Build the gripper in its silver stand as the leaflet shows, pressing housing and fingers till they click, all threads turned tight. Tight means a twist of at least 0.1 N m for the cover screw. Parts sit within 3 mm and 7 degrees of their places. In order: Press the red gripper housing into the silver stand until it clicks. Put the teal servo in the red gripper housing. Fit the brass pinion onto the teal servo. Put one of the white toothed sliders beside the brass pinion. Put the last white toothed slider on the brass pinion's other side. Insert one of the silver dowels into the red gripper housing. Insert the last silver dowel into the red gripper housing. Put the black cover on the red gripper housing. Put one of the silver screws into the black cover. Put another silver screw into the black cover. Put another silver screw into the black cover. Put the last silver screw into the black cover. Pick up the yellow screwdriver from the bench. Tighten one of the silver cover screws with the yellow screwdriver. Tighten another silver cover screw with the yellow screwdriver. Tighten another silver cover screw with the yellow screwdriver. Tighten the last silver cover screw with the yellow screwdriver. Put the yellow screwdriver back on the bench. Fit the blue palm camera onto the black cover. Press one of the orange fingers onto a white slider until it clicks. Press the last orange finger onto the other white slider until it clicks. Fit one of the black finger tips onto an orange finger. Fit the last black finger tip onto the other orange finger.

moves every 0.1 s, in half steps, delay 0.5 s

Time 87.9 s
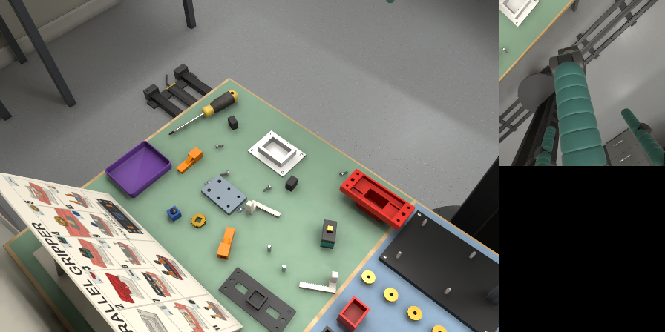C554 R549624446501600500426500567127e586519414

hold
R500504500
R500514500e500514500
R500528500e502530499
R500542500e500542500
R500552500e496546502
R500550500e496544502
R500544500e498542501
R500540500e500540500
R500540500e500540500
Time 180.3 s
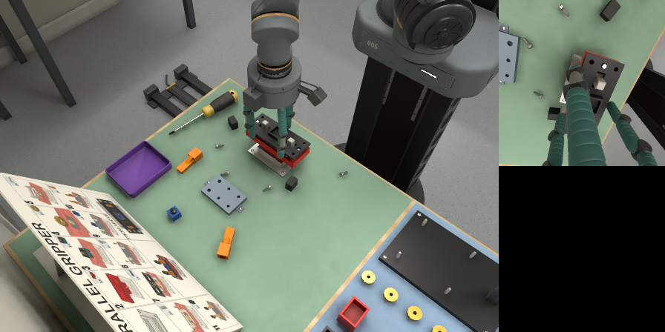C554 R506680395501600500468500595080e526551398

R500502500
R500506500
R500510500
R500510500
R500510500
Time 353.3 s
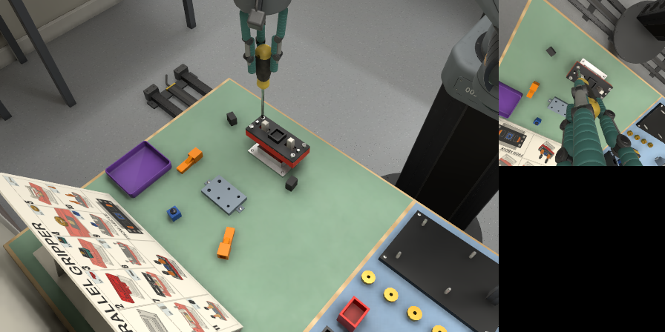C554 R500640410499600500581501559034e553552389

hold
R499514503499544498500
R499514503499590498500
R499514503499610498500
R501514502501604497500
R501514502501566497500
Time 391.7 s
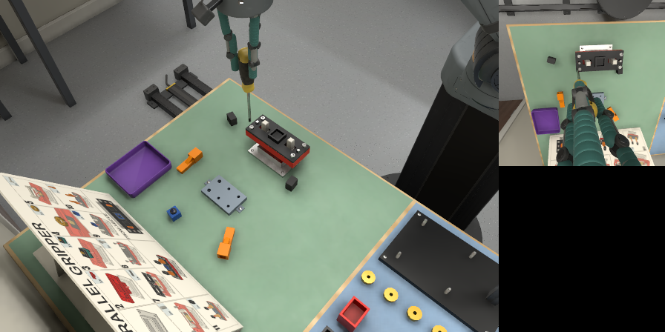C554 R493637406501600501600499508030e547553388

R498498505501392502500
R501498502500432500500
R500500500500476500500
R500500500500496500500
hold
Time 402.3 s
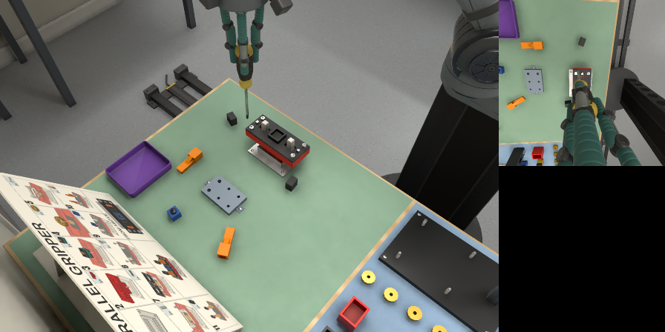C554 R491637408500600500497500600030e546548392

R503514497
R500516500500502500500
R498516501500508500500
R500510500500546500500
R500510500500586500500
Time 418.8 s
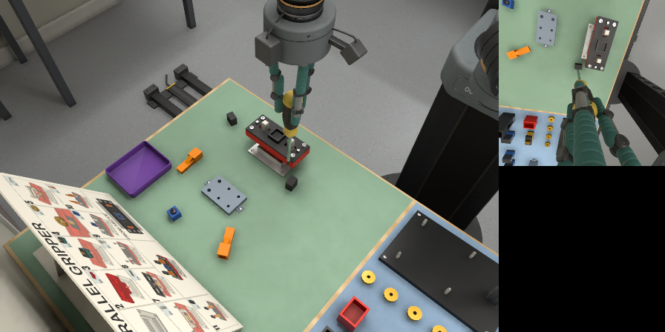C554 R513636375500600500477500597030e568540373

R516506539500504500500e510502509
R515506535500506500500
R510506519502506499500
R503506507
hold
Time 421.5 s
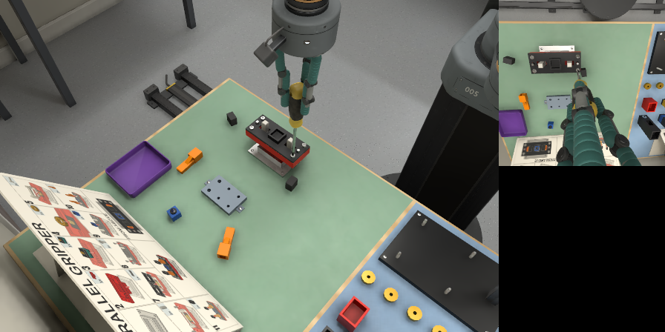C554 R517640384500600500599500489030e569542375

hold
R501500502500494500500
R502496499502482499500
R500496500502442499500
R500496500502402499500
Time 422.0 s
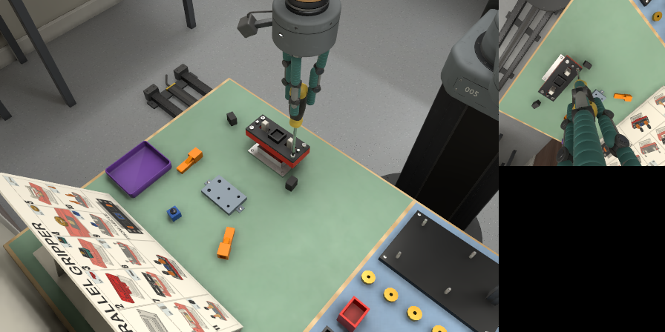C554 R517640384500600500565500424030e569543375

R500498500500384500500
R498500501498382501500
R500500500498382501500
R500500500498382501500
R499498498500382500500
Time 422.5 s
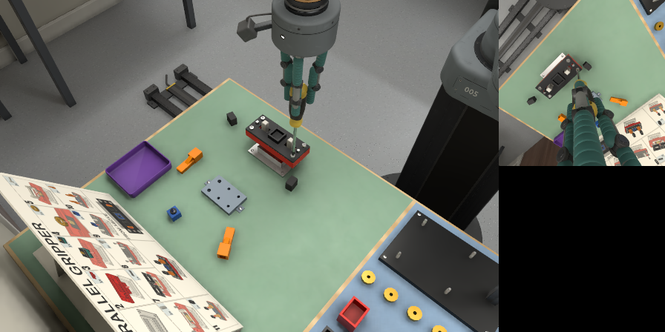C554 R517639384501600500579500439030e569543375

R499500498500382500500e499502498
R499500498500382500500
R502500499498382501500
R500500500500380500500
R500500500500380500500
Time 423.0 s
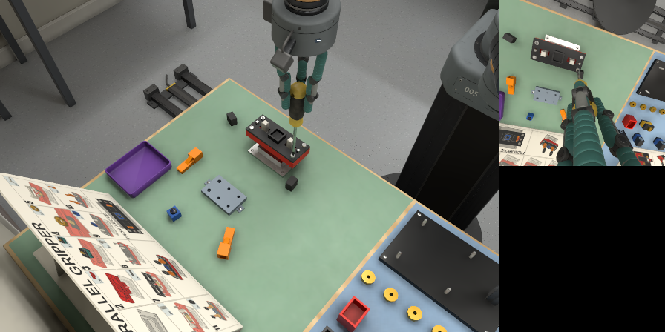C554 R516639384500600500591500541030e569541375

R502498499500380500500
R502498499498382501500
R500500500500382500500
R500500500500380500500
R502500499500380500500
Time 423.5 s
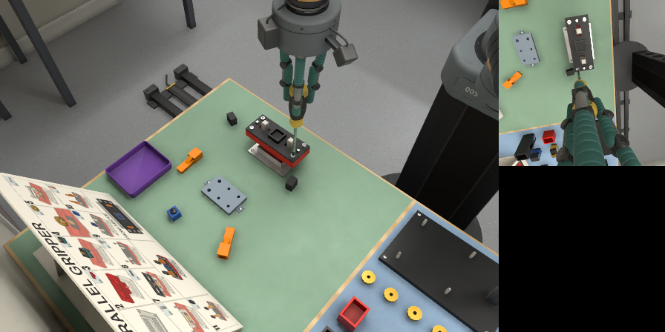C554 R516639384500600500504500600030e569540376

R503500501500382500500
R501500502500382500500
R501500502500380500500
R501502502500382500500
R501506502501398502500e498502501
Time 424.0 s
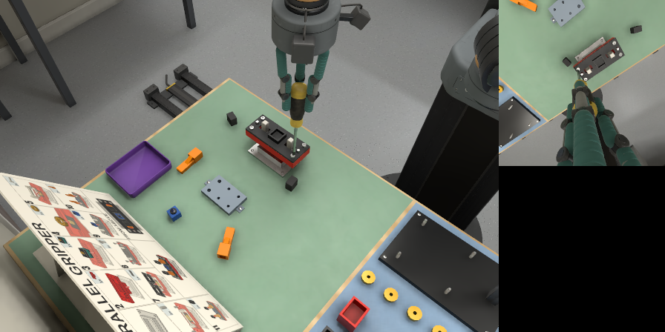C554 R517639384500600500413500548030e568539377

R501508502502480499500
R500510500504568498500
R500510500504612498500
R500510500502622499500
R500510500501624497500
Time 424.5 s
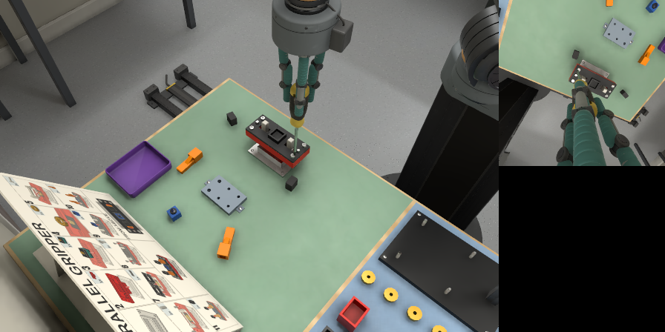C554 R517639384501600499417500444030e568538379

R501506497500624496500
R502506499501622497500
R502508499499622498500
R500508500499622498500
R500506500498622496500
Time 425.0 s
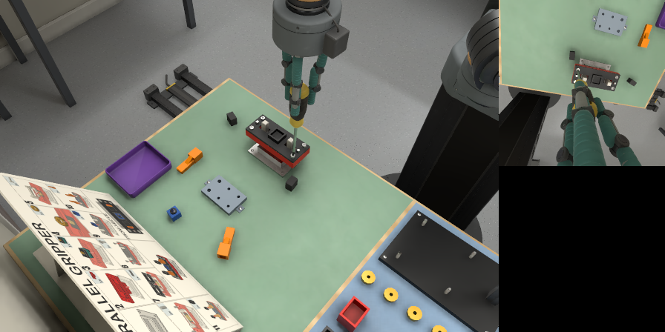C554 R517640384499600499401499488030e568539378

R500506500499622498500
R502506499499622498500
R500506500499624498500
R500506500499624498500
R500506500499622498500
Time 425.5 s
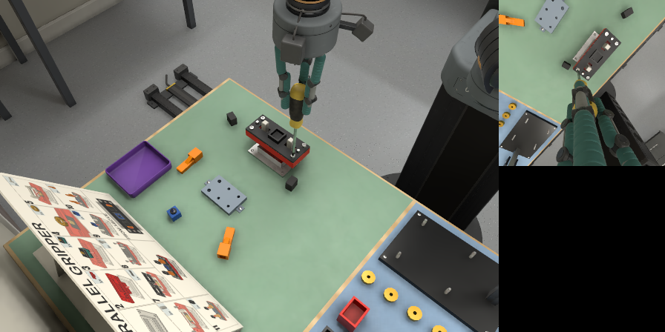C554 R516640384499600500446500584030e568540376

R502506499500622500500
R502506499502622499500
R500506500502622499500
R501506502499622498500
R501506502500622500500
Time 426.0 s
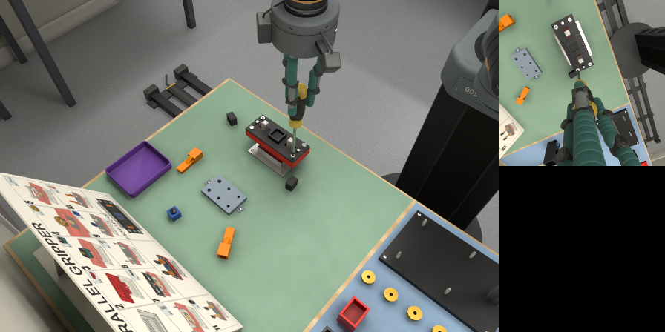C554 R516640384500600500552500585030e568541376

R502506499502622499500
R502506499502614499500
R501506502501574497500
R501506502501528497500
hold
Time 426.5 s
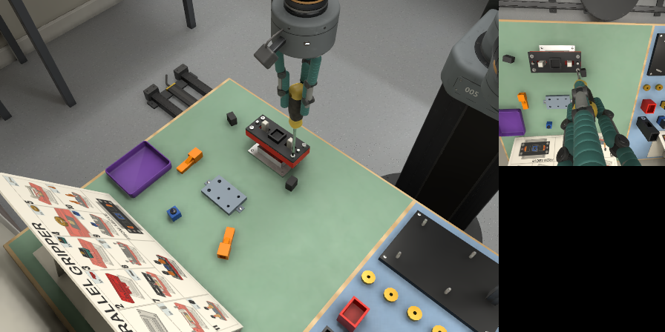C554 R516640384500600500600500491030e568542375

R502506499502502499500
hold
R501506502
R501504502
R501500502501494497500
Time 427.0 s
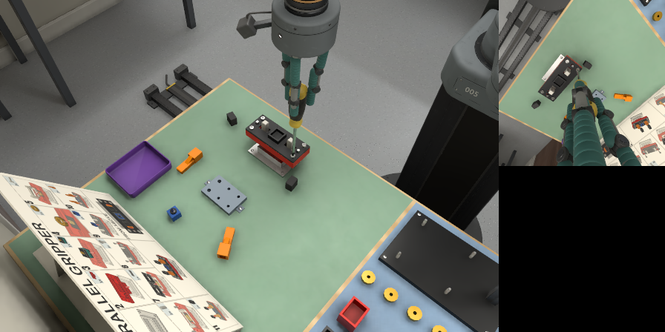C554 R516640384500600500565500424030e569543375

R501496502502482499500
R501496502500444500500
R501496502500404500500e502502499
R500498500500384500500
R499500498500382500500
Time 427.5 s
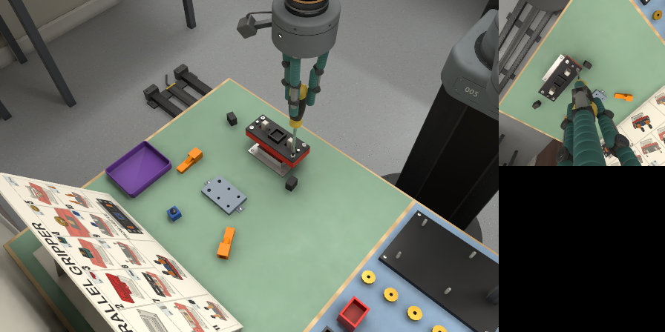C554 R517640384500600500565500424030e569543375

R497500499501382502500
R498500501500382500500
R500498500500382500500
R501500497498380501500
R499500498498380501500
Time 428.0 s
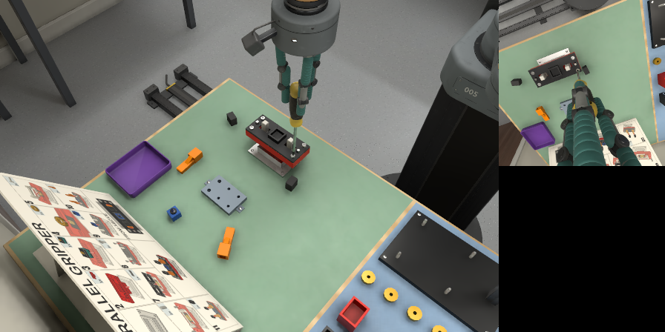C554 R517639384501600500597499476030e569543375

R500500500500382500500
R500500500500382500500
R502500499500382500500
R502498499500382500500
R502500499500380500500
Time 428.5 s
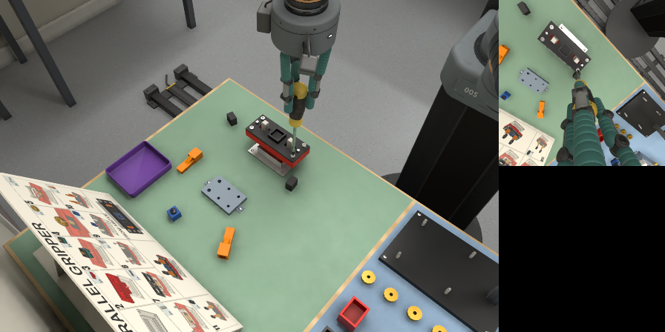C554 R516639384500600500565500576030e569541375

R500500500499380498500
R500500500500380500500e498500501
R501500502500380500500
R503500501500382500500
R503500501500382500500
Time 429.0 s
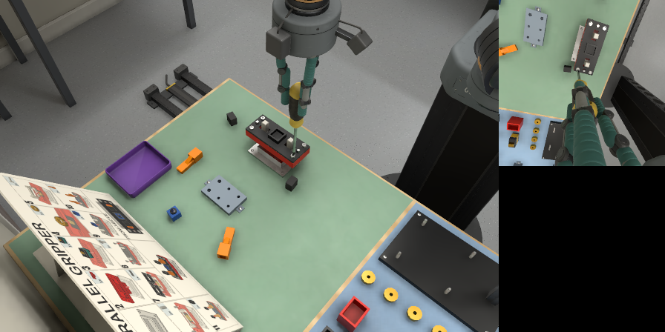C554 R516639384500600500462500592030e569540376

R501500502500380500500
R501502502500380500500
R501506502502398499500
R501508502502480499500
R500510500502568499500
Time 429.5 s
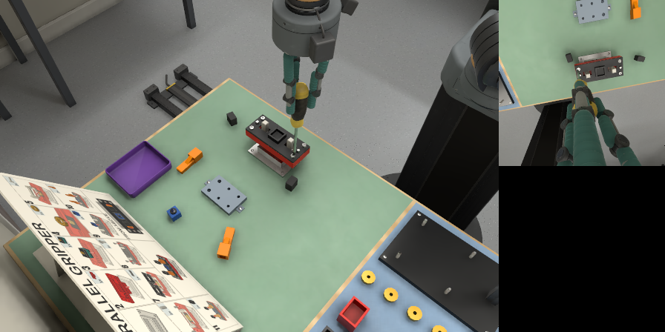C554 R517639384500600500400500507030e568539378

R500510500504612498500
R499510498501622497500
R502506499501624497500
R502506499501624497500
R502506499499624498500
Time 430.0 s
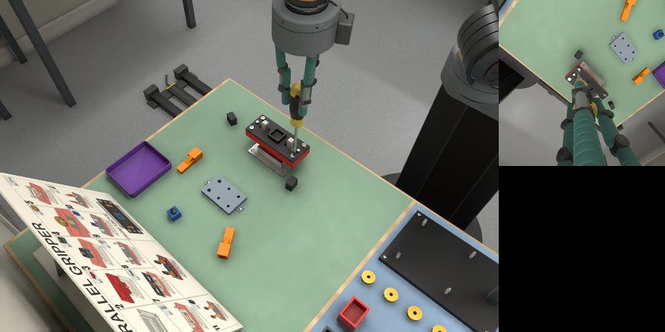C554 R517639384501600499427500432030e568538380

R500508500499624498500
R500508500499622498500
R500506500499622498500
R500506500499622498500
R500506500499622498500
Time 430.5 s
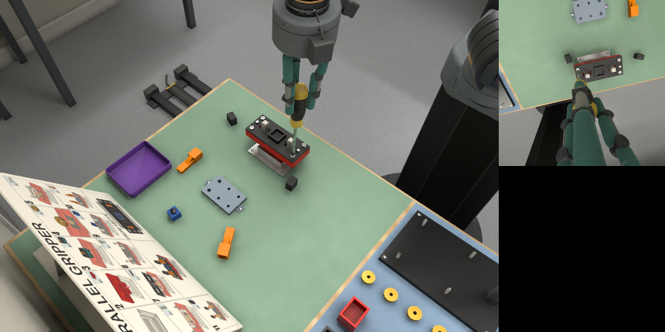C554 R516640384500600500405500532030e568539377

R500506500499624498500
R500506500499624498500
R500506500500622500500
R502506499502622499500
R500506500502622499500
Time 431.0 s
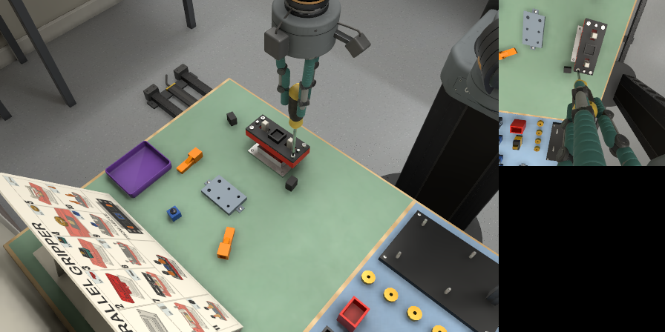C554 R516640384500600500487500599030e568540376

R501506502500622500500
R501506502500624500500e504512494
R503506501502624499500
R502506499502622499500
R503506501501614497500
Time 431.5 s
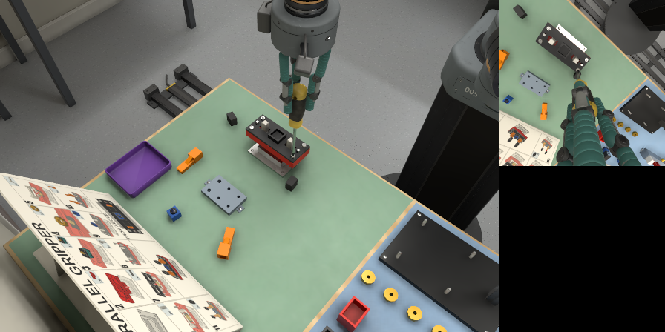C554 R516640384500600500584500555030e568541375

R501506502501574497500
hold
R502506499502506499500
hold
hold
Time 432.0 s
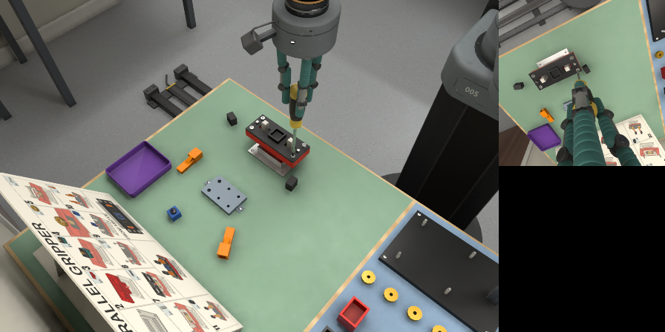C554 R517640384500600500586500449030e569543374

R501500502501496497500
R501496502501482497500
R501496502502444499500
R501496502502404499500
R500498500500386500500
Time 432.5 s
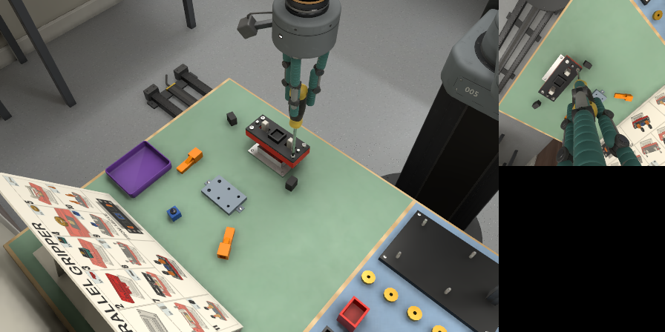C554 R517640384500600500565500424030e569543374

R497500499500382500500
R498500501500380500500
R500498500498380501500
R500500500498382501500
R499500498498380501500
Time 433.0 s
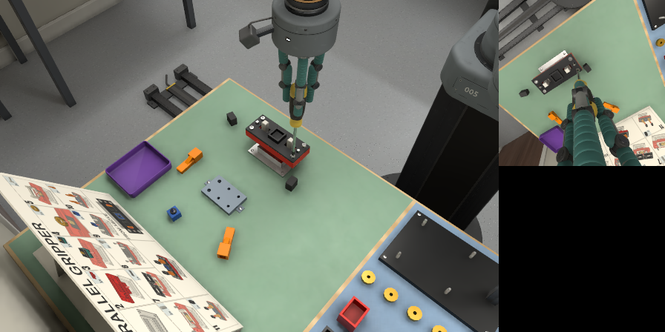C554 R517639384500600500589500455030e569543375

R501500497500380500500
R499500498500382500500
R502500499500382500500
R500500500498380501500
R500500500498380501500
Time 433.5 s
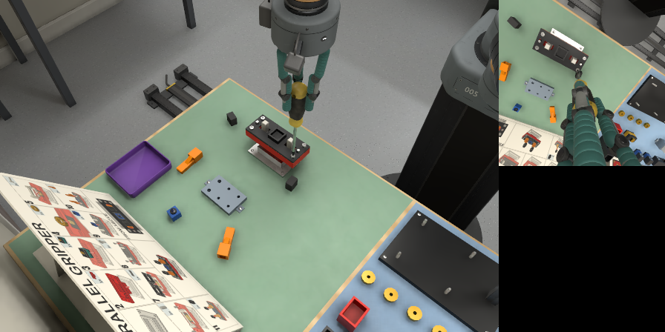C554 R516639384500600500580500560030e569541375

R502500499500382500500e502500499
R502500499500382500500
R504500498500380500500
R502500499500380500500
R501500502500380500500
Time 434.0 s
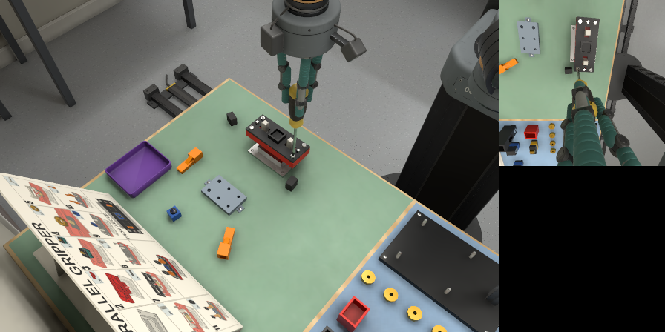C554 R516640384500600500482500598030e568540376

R501500502500380500500
R501500502500382500500
R501502502500382500500
R501506502500396500500
R503508501502478499500
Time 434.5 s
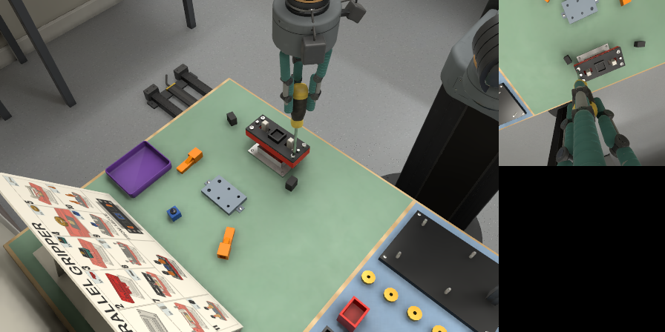C554 R517639384500600500404500528030e568539377

R502506499501570497500
R502504499501614497500
R502504499500622496500
R500504500498622496500
R500506500498622496500
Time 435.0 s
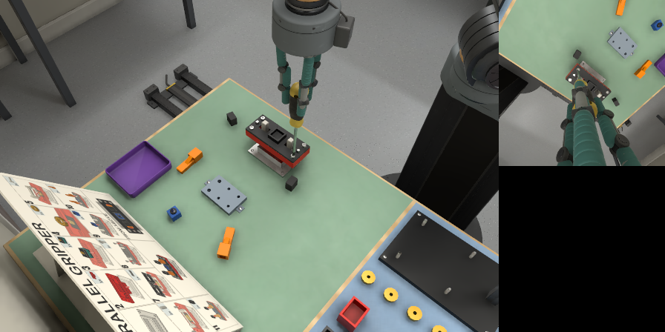C554 R517640384500600499429499430030e568538380

R501504497501624497500
R501504497501624497500
R500504500499624498500
R501506502499622498500
R500506500499622498500e499512492
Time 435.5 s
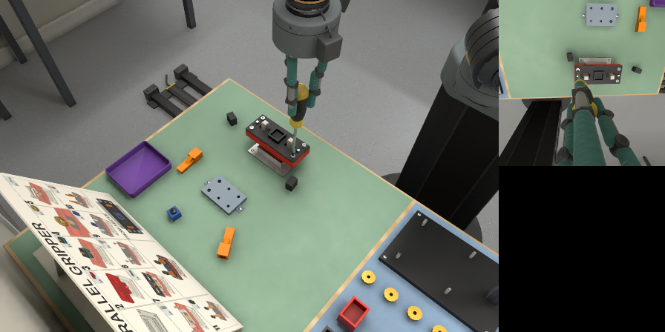C554 R516640384499600499400500510030e568538378

R500506500499624498500
R502506499499624498500
R500506500499622498500
R500506500499622498500
R500506500499624498500
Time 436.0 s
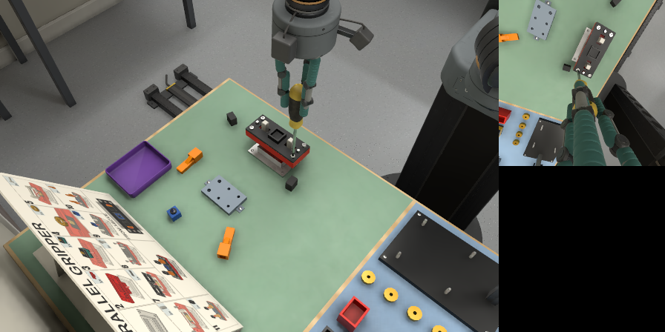C554 R516640384500600500466500594030e568540377

R503506501500624500500
R503506501500624500500
R500506500499624498500
R500506500501622497500
R500506500501622497500
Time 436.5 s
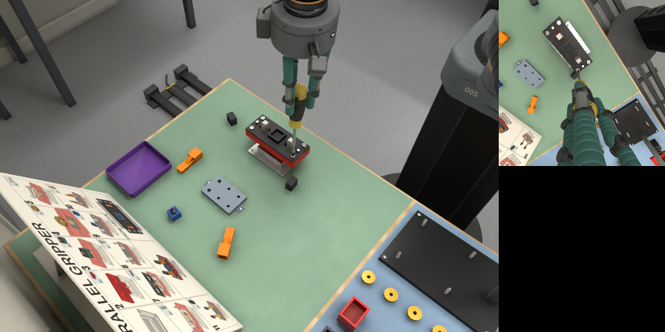C554 R516640384500600500569500572030e568542375

R503506501501614497500
R502506499501574497500
R502506499502530499500
hold
hold
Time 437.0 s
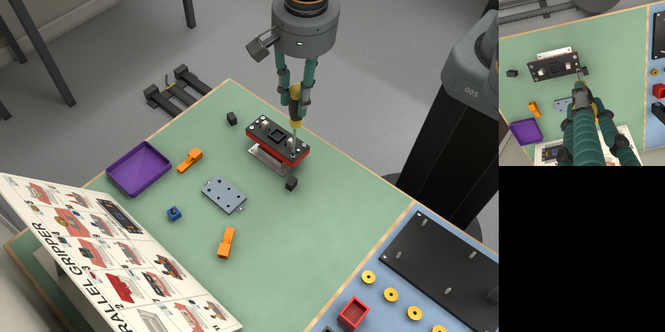C554 R516640384500600500595500469030e569542375

R501500502499496498500
R501496502499482498500
R500494500500444500500
R500496500502404499500
R498498501500386500500
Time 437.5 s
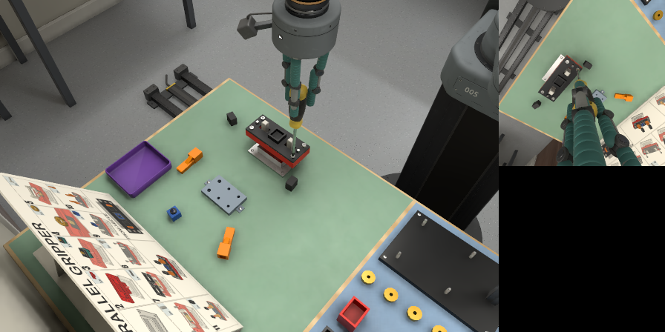C554 R517640384500600500565500424030e569543374

R498500501500382500500
R498500501499380503500
R500500500498380501500
R499500498500380500500
R499500498500382500500e501500497
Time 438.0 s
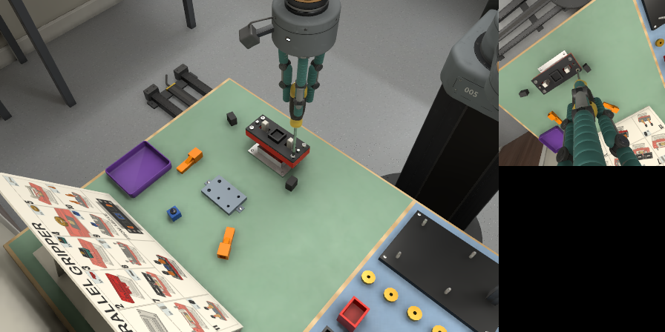C554 R517640384501600500589500455030e569542375

R499498498500382500500
R502498499500382500500
R502500499500380500500
R500500500498380501500
R500500500498382501500
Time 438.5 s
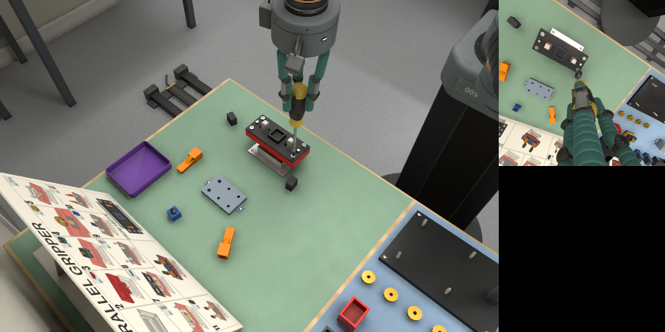C554 R516640384500600500580500560030e568541376

R500500500500382500500
R502500499500382500500
R502500499500380500500
R503500501500380500500
R501500502500380500500
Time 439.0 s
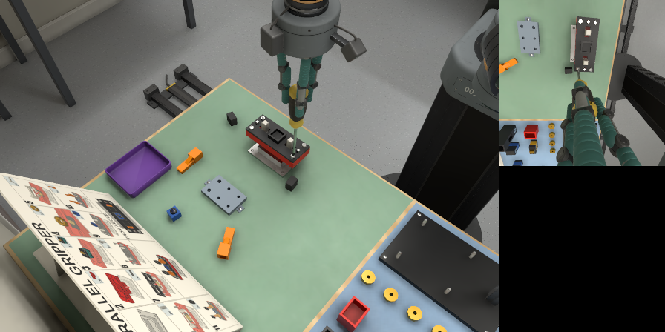C554 R516640384500600500482500598030e568540376

R501500502500382500500
R501500502500380500500
R501502502500380500500e501500502
R501506502502398499500
R502508499502480499500
